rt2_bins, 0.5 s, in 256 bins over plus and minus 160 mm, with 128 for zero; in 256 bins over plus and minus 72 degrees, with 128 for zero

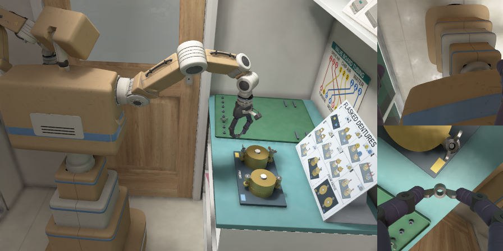R 22 -692 131, 1 0 -100, -64 77 0, 34, tips 0 -26 146, 0 25 146. L 185 129 172, 0 0 -100, 0 -100 0, 126, tips 0 75 146, 0 -74 147. Base. Camera -1046 -527 895, 82 3 -57, 7 -100 4

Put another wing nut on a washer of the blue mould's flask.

0 35 116 129 128 128 150 215 128 128 128 128 128 128 128 128 128 128 128 128 0 128 128 128 128 128 128 128 128 128
